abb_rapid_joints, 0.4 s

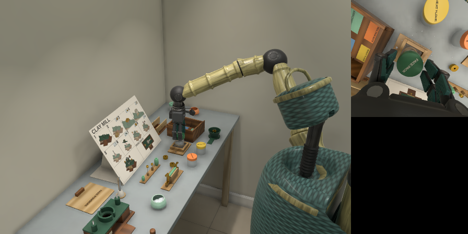R joints 138 31 35 98 129 66 11, 771 -225 94, 1 0 -100, -45 89 0, 68. Torso joints 395. Camera -162 896 956, 58 -67 -46, -77 -64 -2
MoveAbsJ [137.9,31.5,35.2,97.7,129.2,65.7,11.2], vmax, fine, tool0;
g_MoveTo 68.1;
Set_torso [394.6];

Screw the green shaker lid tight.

MoveAbsJ [137.5,31.9,35.9,97.7,128.8,65.9,8.3], vmax, fine, tool0;
g_MoveTo 40.1;
